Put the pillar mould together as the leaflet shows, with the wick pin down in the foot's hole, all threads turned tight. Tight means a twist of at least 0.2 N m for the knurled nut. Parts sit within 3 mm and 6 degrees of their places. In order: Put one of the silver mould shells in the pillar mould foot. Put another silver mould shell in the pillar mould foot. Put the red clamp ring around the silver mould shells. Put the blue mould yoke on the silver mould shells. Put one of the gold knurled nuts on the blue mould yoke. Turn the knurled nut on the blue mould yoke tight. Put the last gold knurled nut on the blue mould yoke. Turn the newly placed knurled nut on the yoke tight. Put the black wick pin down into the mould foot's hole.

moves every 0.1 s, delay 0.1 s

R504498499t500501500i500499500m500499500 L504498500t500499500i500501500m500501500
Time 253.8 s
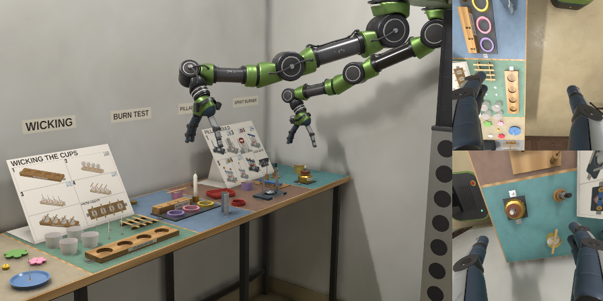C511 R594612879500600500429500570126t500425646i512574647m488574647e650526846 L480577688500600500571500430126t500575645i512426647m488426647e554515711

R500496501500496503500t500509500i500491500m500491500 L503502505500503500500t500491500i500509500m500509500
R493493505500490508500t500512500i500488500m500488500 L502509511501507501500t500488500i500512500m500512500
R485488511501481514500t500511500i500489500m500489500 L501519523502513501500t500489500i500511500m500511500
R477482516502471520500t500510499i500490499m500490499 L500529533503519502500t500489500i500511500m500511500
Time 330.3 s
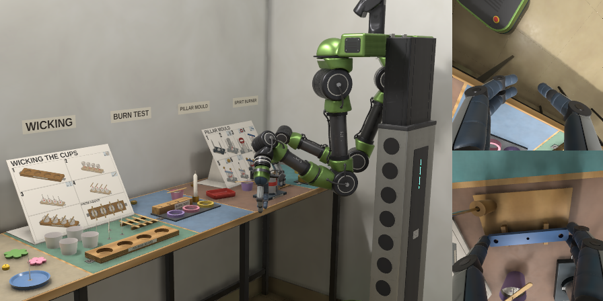C511 R552652849500600500577500436124t500429646i512570647m488570647e647621819 L531641708500600500479500402033t500525646i512475647m488476647e610625737

R501489500 L498490502498497504500
R501476500 L494481504497494509500
R501457500 L484475509495489518500
R502445499500501502500 L475476514494486526500
R502443499501509507500 L470481516494485532500
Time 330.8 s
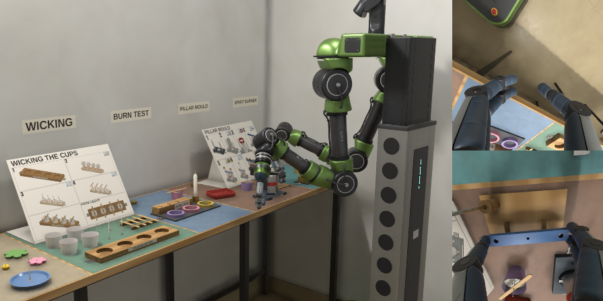C511 R552647849500600500577500436124t500429647i512570647m488570647e645621820 L528637709492600498484496401033t500525646i512475647m488476647e610625737

R503449498501518513500 L470485517496485536500
R503460497501525520500 L470487517499486538500
R504469496501529525500 L468487517503485538500
R504476495500529528500 L464485518509484537500
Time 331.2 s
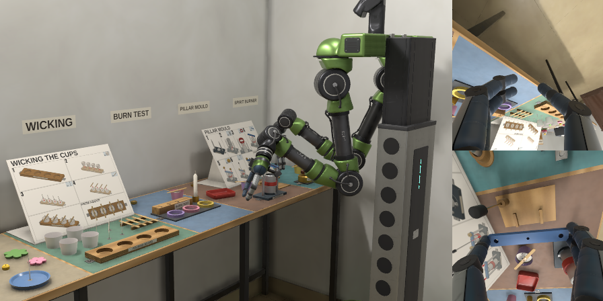C511 R552630848488599502566509425124t500429647i512570647m488570647e643620819 L518632715458590489504489401033t500525646i512475647m488476647e617624734

R503480495498528530500 L459484520515483534500
R503483494496527532500 L456483521521482531500
R503485494494526533500 L454483522525482529500
R503486493491525533500 L454483522529483526500
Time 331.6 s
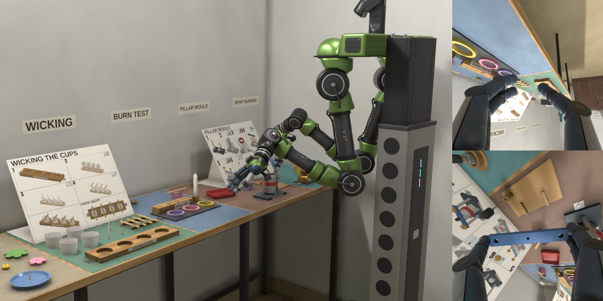C511 R552623847459591510533525409124t500429647i512570647m488570647e653623816 L504627721429569489523508403033t500525646i512475647m488476647e616624732

R503486493488524532500 L454482522531483523500
R503487491485524531500 L455481522534484519500
R502487491481523530500 L456481523536485516500
R502488490478522528500 L457481525538487512500
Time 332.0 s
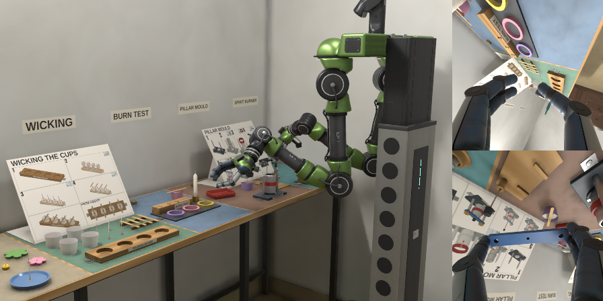C511 R552618845433573516498520402124t500429647i512570647m488570647e663625814 L489621729415552494534546418033t500525646i512475647m488476647e605626734

R502487490475521527500 L459480527539488509500
R502488489472520524500 L461480529539488506500
R501489488469519522500 L463480530540488503500
R501489487467518519500 L465480532540489501500
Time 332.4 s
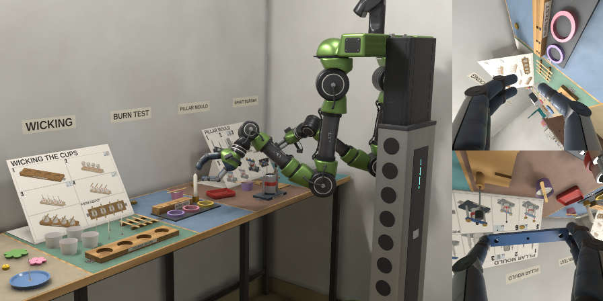C511 R552614841418554518473491404124t500429647i512570647m488570647e668626813 L475615738410543501537579451033t500525646i512475647m488476647e590626736

R501490487465517516500 L467480533540489499500
R501490487464516514500 L469479535540490498500
R501490487462515512500 L471479537540490497500
R500491486462514510500 L473479539540490496500
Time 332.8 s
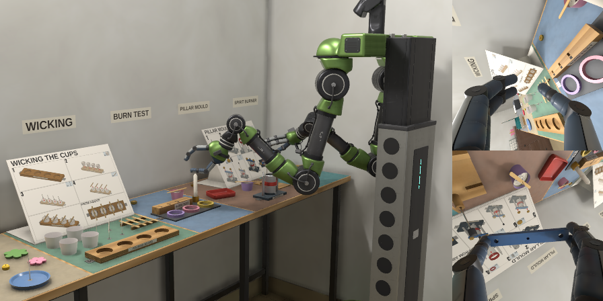C511 R552611837411543517461451422124t500429647i512570647m488570647e667626813 L464609749409542507541591494033t500525646i512475647m488476647e574623738

R501492486461514508500 L475479541540490494500
R501492486461514507500 L478479542540490493500
R501493485460513506500 L480479544540490491500
R501493485460513505500 L482480545539489489500
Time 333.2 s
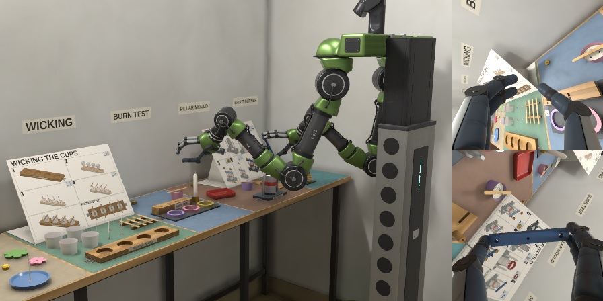C511 R551608833409539514459420457124t500429647i512570647m488570647e663625814 L455603762411543515545581538033t500525646i512475647m488476647e563620739

R501494485460513505500 L484480547538489487500
R500493486460513504500 L487479548536488483500
R500494486460513503500 L489479549534487480500
R500494485460512503500 L490478550530486475500
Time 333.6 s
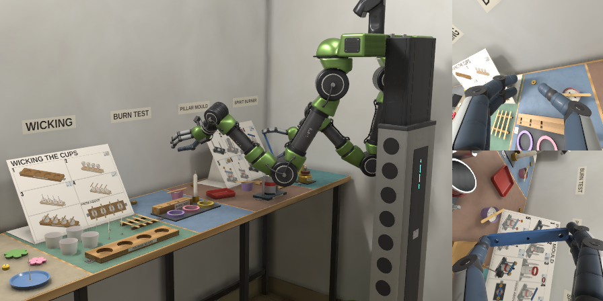C511 R551606828408538511462408502124t500429647i512570647m488570647e661625815 L450597777415548522547551572033t500525646i512475647m488476647e555616741

R501494485460512502500 L491479550527485472500
R501494485459513502500 L491479550522484469500
R501495485459513501500 L492479548517483467500
R501496484459513500500 L492479547511483465500
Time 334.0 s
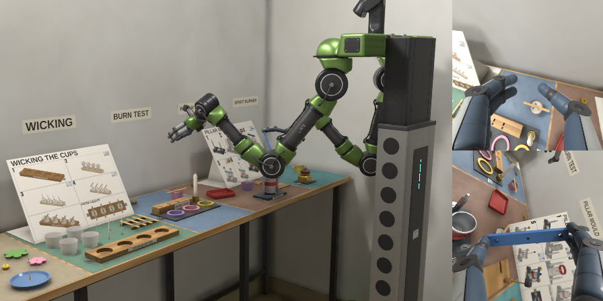C511 R550604823408539507469417546124t500429647i512570647m488570647e660625816 L447591793428564526543512590033t500525646i512475647m488476647e544608747

R501496483460513499500 L492480546507483464500
R500497483460513497500 L492482542501483463500
R500498483461514495500 L492484538496484463500
R500500483461515492500 L493485537492485463500
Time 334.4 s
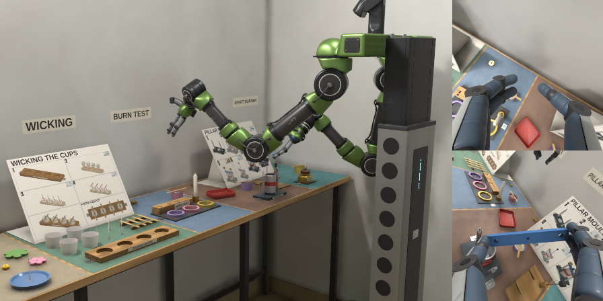C511 R550603818409541503479446582124t500429647i512570647m488570647e663625816 L444586807454586521525490596033t500525646i512475647m488476647e529593757

R500502483462515490500 L493487538490485466500
R500504483464516487500 L494497537490485472500
R500506484466517484500 L496509534492485479500
R500508485469519480500 L498519524494487487500
